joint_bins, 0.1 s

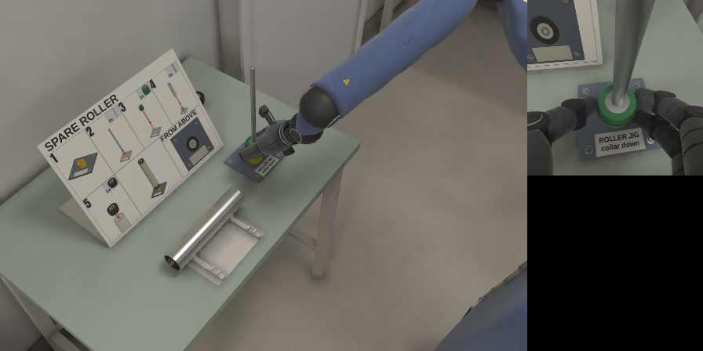R joints 121 2 -119 106 -57 -19 -87, 818 178 64, 64 12 -76, 17 -99 -1, 42, tips 0 -32 176, 15 31 177, -15 32 178. Torso joints 426. Base. Camera -37 702 1170, 53 -34 -77, -54 -84 0

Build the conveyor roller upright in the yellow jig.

128 128 128 128 128 128 128 77 128 127 128 128 130 128 128 130 128 128 128 128 128
